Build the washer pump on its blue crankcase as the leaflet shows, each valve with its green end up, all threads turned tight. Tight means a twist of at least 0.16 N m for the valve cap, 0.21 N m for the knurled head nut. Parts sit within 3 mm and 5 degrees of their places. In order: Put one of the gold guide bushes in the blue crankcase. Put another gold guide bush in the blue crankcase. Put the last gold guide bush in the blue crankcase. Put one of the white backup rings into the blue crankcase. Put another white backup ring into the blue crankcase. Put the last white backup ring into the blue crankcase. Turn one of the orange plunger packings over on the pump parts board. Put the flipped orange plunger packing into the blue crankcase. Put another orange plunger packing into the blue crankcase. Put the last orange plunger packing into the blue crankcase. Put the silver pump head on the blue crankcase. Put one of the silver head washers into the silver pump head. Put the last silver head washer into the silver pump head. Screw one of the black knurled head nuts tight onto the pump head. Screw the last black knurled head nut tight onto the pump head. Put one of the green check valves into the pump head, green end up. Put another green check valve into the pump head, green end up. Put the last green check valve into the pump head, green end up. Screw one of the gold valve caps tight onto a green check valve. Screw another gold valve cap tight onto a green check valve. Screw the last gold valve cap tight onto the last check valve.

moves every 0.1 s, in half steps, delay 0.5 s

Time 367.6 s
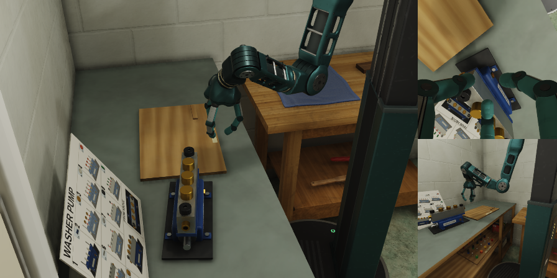C535 R505685524484598494545502411039t500472652i524514652m476514652e570656547

R522574518500528487500
R514582512504520479500
R504568505507510477500
R498548501508502478500
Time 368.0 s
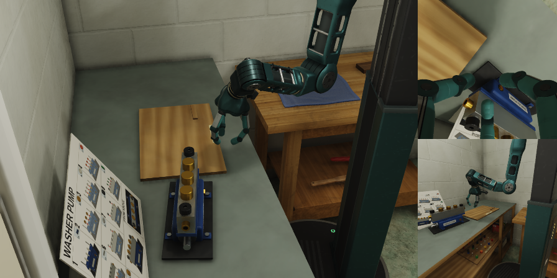C535 R511699531480598493516496401039t500472652i524514652m476514652e578657553

R499534498505500483500
R500526500501500492500
R500514500500500497500
hold
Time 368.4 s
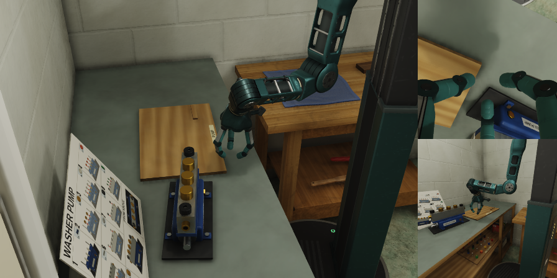C535 R514714533492600498503498400039t500472652i524514652m476514652e575657552

hold
hold
R498516501500498500500
R497530502500496500500
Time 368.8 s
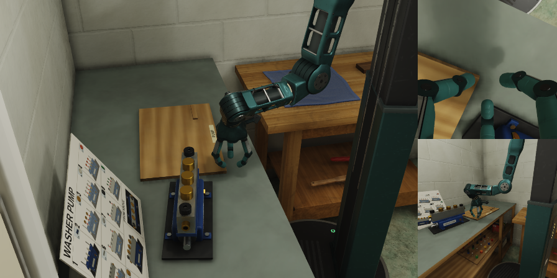C535 R514720533500600500503500400039t500472652i524514652m476514652e571656549

R497536500
R499536498
R500530500
R500524500
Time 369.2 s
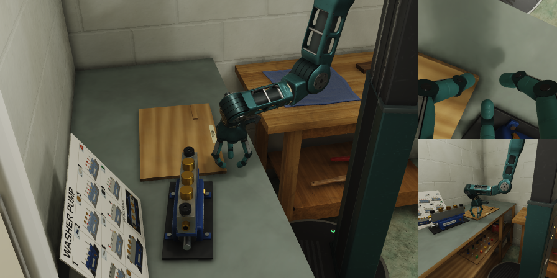C535 R514721533500600500503500400039t500472652i524514652m476514652e571656549

R500516500
R498508501
R495506507
R488506514t500499501i501500501
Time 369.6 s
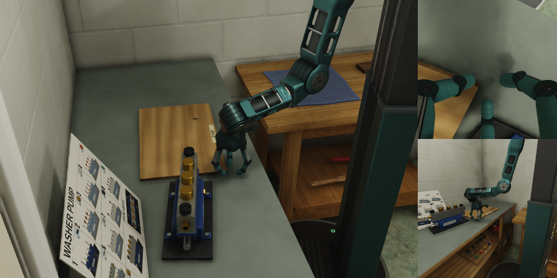C535 R514729533500600500504500400039t500472652i524514652m476514652e569656549

R483506524m499501501
R478506530
R476508537
R475508540t500497501m498501501
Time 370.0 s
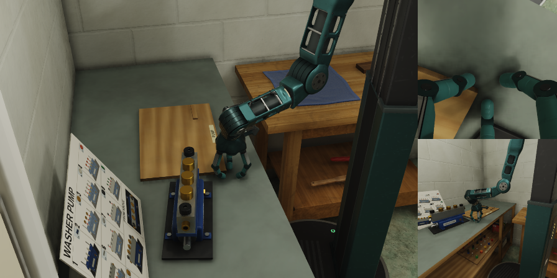C535 R513730533500600499504499400039t500473652i524514652m476514652e569656548

R477508541
R476508544t500497501
R474508544503500500500t500496501i499499500
R472508542
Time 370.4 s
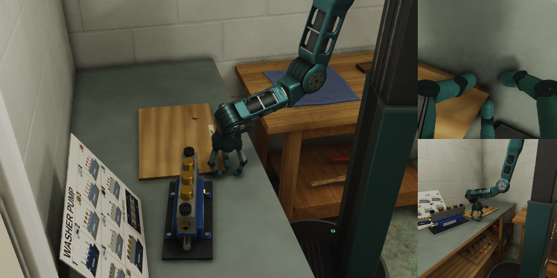C535 R509730538500600499504499400040t500473652i525515652m476514652e567655549

R473508540i498499500
R471508538t500497501m500500501
R470508539
R467508539
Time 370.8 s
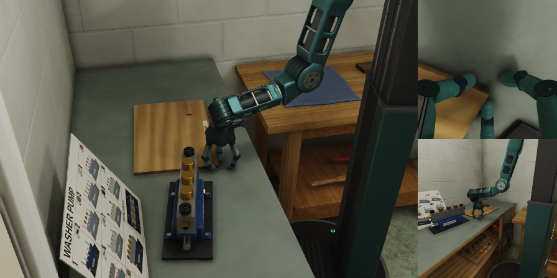C535 R505730546500600499505499400041t500473652i525515653m475514652e565655551

R467508536
R466508534
R466508532
R465508530
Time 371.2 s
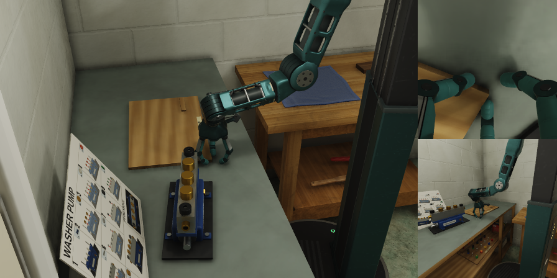C535 R499730553500600499505499400040t500472652i524514652m476514652e561654552

R470508526
R473508524m498501501
R476508519
R481508515
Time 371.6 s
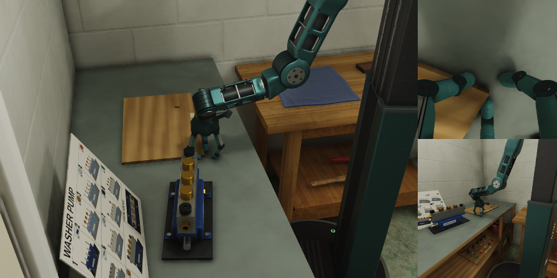C535 R493730559500600500505500400040t500471652i524514652m476514652e555652553

hold
R492508506
hold
Rm498501501
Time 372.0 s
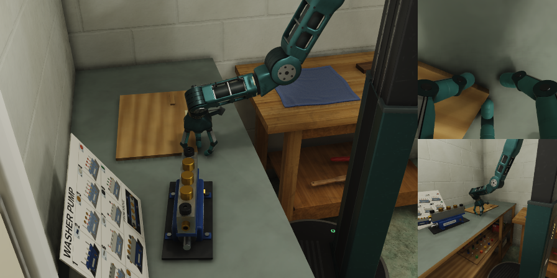C535 R488730563500600500505500400040t500472652i524514652m476514652e549650553

Rt500498501
Ri500500501
Rt500496501i502501501m496503501
R500504500t500489501i508505501m490506501
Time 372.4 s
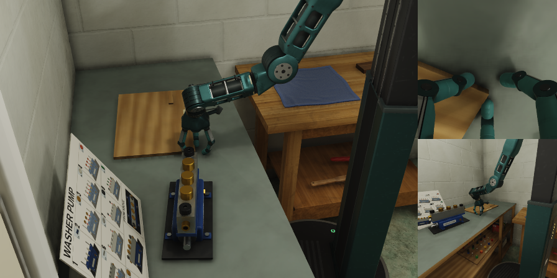C535 R486730564500600500505500400040t500471652i524514652m476514652e548649554

R503500498t500481500i514508500m483510500
R506492498t500477499i520511499m479512499
R506482498500498500500t500488499i518510499m482510499
R503470498t500499500i506503500m496502500
R503464498t500505500i498499500m504498500
R502472499500498500500m506496500
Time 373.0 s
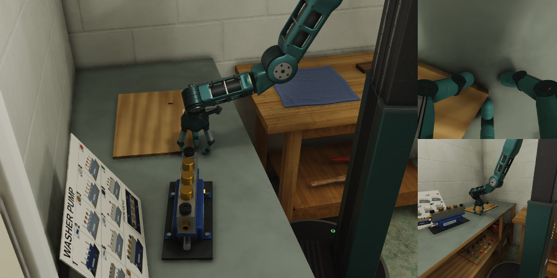C535 R486730564500600500504500400057t500461653i530517653m468518653e549650554

R500482500500492503500
R498482501501484504500t500501500i498499500m502499500
R501476502501476507500
R500472500503472510500
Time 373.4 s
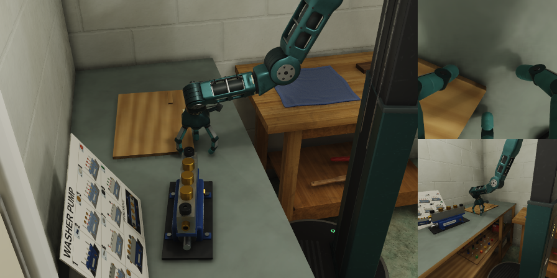C535 R487725564500600500505500400085t500451653i544525652m455526652e552651554

R503468500503470510500
R503470500503472510500
R501474502502474509500
R500480500502480506500
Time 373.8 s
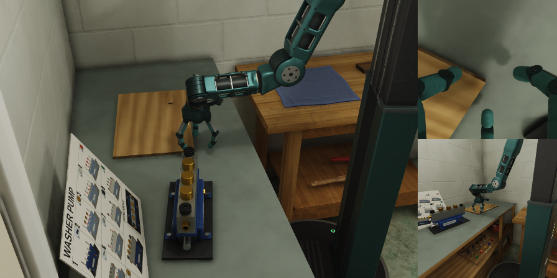C535 R487720564497600500514501401077t500454652i540523652m460523652e557653554

R500486500502486506500
R500492500501490504500
R500496500
R500498500500498500500
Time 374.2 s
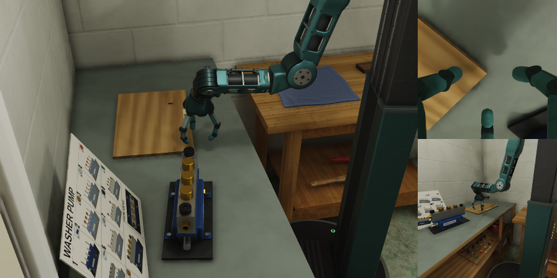C535 R487714564490599501535504406076t500454653i540523652m460523652e565655555

hold
hold
hold
hold
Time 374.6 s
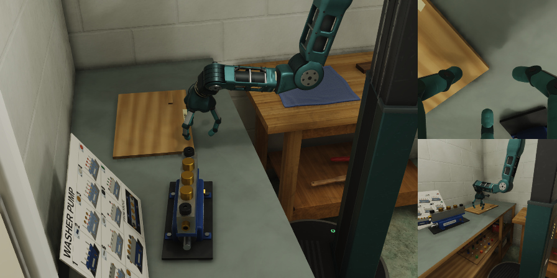C535 R487711564486599501544507410076t500454653i540523652m460523652e568656556

hold
hold
hold
hold
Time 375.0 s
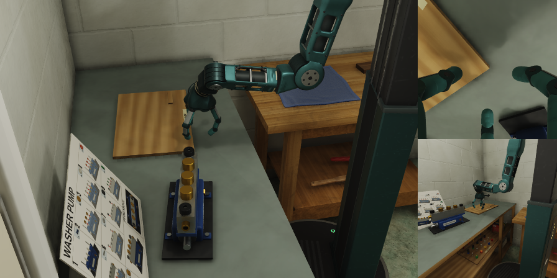C535 R487711564486599501544507411076t500454653i540523652m460523652e568656556

hold
hold
hold
hold
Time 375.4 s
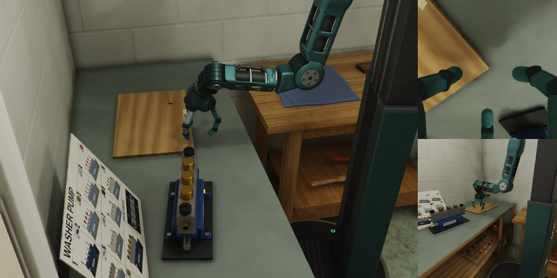C535 R487711564486599501544507411076t500454653i540523652m460523652e568656556

hold
hold
hold
hold
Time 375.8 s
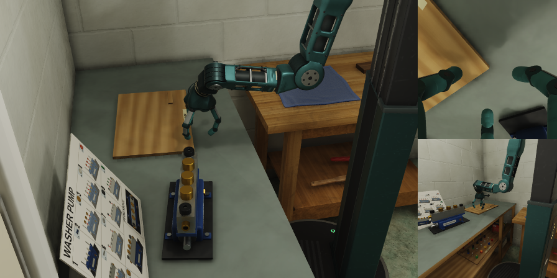C535 R487711564486599501544507411076t500454653i540523652m460523652e568656556

done
